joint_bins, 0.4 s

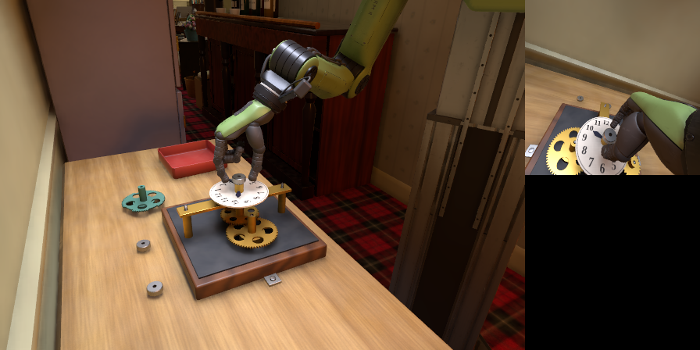R joints -8 23 118 -78 54, 439 -294 138, 11 12 -99, 76 -65 0, 21, tips 14 22 125, 15 72 126, 6 44 73, -10 41 66. Torso joints 819. Base. Camera 848 127 430, -67 -59 -44, -67 75 1

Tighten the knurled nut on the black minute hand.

136 121 125 124 37 56 128 128 128 128 128 128 128 128 129 128 128 128 128 128 128 128
